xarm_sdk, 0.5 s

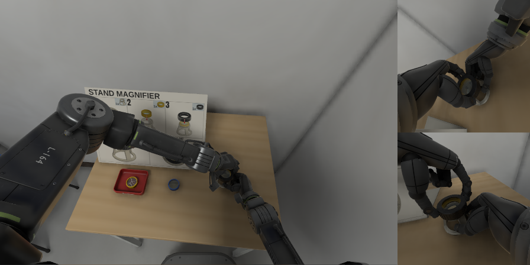R 409 -108 13, 39 66 -64, 86 -51 0, 12, tips 13 21 105, 12 56 105, 5 36 63, -8 34 55, -18 33 50. L 417 -96 57, 1 1 -100, -43 90 0, 52, tips 13 -8 104, 19 -73 105, 5 -73 105, -8 -35 48, -18 -34 43. Base. Head 0 54. Camera 125 0 710, 59 0 -81, 0 -100 0
right.set_servo_cartesian([409.0, -107.8, 12.7, 179.9, -50.3, 59.7])
right.set_gripper_position(129)
right.move_thumb(13.3, 21.3, 104.6)
right.move_index(12.4, 55.8, 105.1)
right.move_middle(5.1, 36.3, 62.9)
right.move_ring(-8.3, 34.1, 55.4)
right.move_little(-17.9, 32.6, 50.3)
left.set_servo_cartesian([417.1, -95.5, 57.4, 179.8, 0.7, -154.7])
left.set_gripper_position(550)
left.move_thumb(12.7, -7.9, 104.3)
left.move_index(19.5, -72.8, 105.2)
left.move_middle(5.0, -72.6, 105.2)
left.move_ring(-8.1, -34.7, 48.1)
left.move_little(-18.0, -34.2, 43.2)
base.move(0.0, 0.0, 0.0)
head.move(0.0, 54.0)

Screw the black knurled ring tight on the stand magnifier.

right.set_servo_cartesian([409.3, -108.7, 12.1, 179.9, -50.3, 59.7])
right.set_gripper_position(105)
right.move_thumb(9.9, 23.9, 104.4)
right.move_index(12.3, 55.8, 105.7)
right.move_middle(5.0, 36.4, 63.2)
right.move_little(-17.7, 32.5, 50.3)
left.set_servo_cartesian([418.5, -95.1, 58.9, 180.4, 0.1, -189.2])
left.set_gripper_position(375)
left.move_thumb(15.6, -48.9, 92.4)
left.move_index(18.4, -50.6, 102.4)
left.move_middle(5.1, -51.3, 100.3)
left.move_ring(-9.0, -36.3, 47.6)
left.move_little(-18.0, -35.4, 43.0)
base.move(0.0, -0.1, 0.0)
